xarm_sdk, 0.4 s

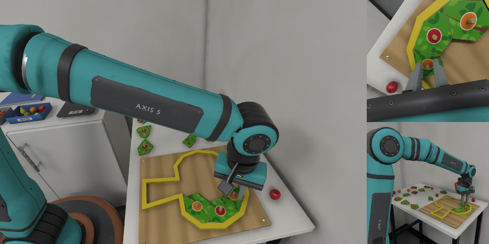R 562 -397 32, 0 0 -100, -49 87 0, 22. Base. Camera 299 -536 483, 48 64 -60, 78 -62 -4
arm.set_servo_cartesian([562.0, -397.4, 32.5, 179.9, -0.1, -150.5])
arm.set_gripper_position(173)
base.move(0.0, 0.0, 0.0)

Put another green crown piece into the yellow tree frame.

arm.set_servo_cartesian([562.1, -348.4, 53.9, 179.9, -0.1, -150.5])
base.move(0.1, 0.1, 0.0)
